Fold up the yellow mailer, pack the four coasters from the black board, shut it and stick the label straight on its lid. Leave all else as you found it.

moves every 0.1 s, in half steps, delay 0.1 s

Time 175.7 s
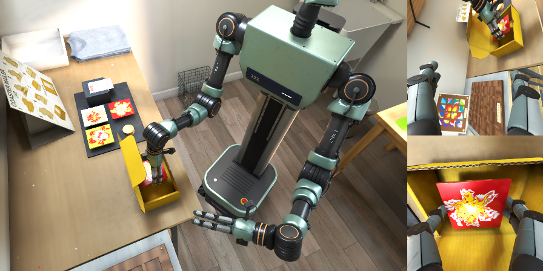C555 R463741373486599494540500408102t500440646i512560648m488560648e520703438 L516690309413534535544586525126t500575645i512426647m488426646e611695350

R501540502
R501526502
R502520501
R503510503
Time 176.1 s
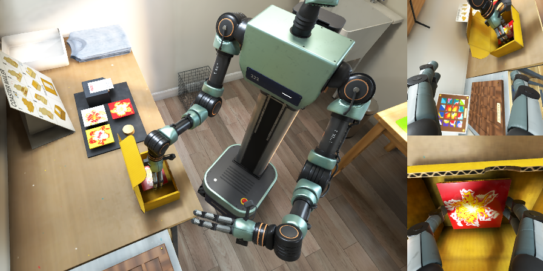C555 R463750373486599494540500408102t500440646i512560647m488560648e520703439 L516690309413534536544586525126t500575645i512426647m488426646e611695350

Rt500521500i500484501m500483501
Rt500518501i500487501m500486501
R501502502t500512501i500491501m500490501
Rt500504501i500497501m500496501
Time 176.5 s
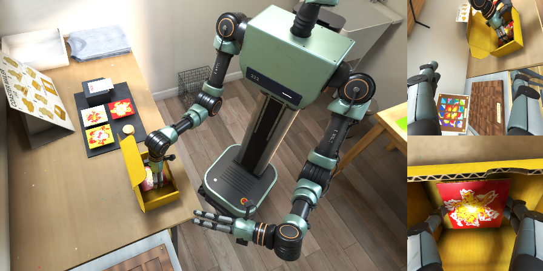C555 R463750373486599493539499408103t500440646i512560647m488560647e520704439 L516690309413534536544586525126t500575645i512426647m488426646e611695350

Rt500500501i500500501m500500501
Rt500499500i500502500m500502500
Rt500499500m500502500
R502502501i500502500
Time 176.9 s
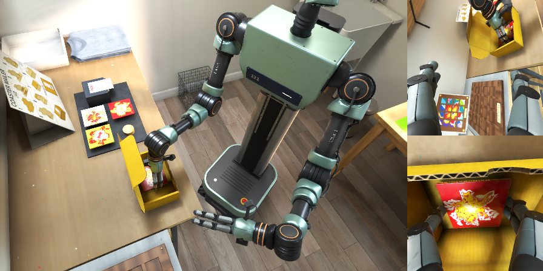C555 R463750373486599493540499408107t500438646i512561647m488562648e520704439 L516690309413534536544587525126t500575645i512426647m488426646e611695350

hold
Rm500499500
Ri500503500
hold
Rm500499500
R502498501t500498500i500505500m500502500
R502482501i500506500
